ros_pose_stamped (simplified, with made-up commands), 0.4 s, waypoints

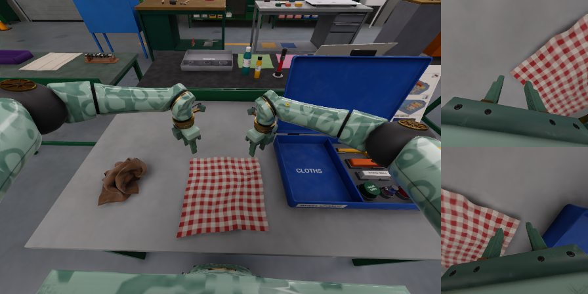R 541 -131 66, -3 0 -100, 62 -78 -2, 47. L 530 135 90, 0 0 -100, -76 -65 1, 44. Base. Head 2 50. Camera 137 2 566, 64 2 -77, 4 -100 0
right_pose: {position: {x: 0.5412, y: -0.1311, z: 0.0659}, orientation: {x: -0.944, y: -0.330, z: 0.014, w: 0.006}}
right_gripper: {position: 0.0472}
left_pose: {position: {x: 0.5303, y: 0.1353, z: 0.0902}, orientation: {x: 0.909, y: -0.416, z: -0.001, w: 0.003}}
left_gripper: {position: 0.0439}
base: {forward: 0.0000, left: 0.0000, turn_left: 0.000}
head: {pan: 0.036, tilt: 0.878}

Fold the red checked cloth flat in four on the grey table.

right_pose: {position: {x: 0.5396, y: -0.1338, z: 0.0631}, orientation: {x: -0.903, y: -0.429, z: -0.001, w: 0.004}}
right_gripper: {position: 0.0442}
left_pose: {position: {x: 0.5314, y: 0.1359, z: 0.0617}, orientation: {x: 0.909, y: -0.418, z: 0.002, w: 0.001}}
base: {forward: -0.0001, left: 0.0000, turn_left: 0.000}
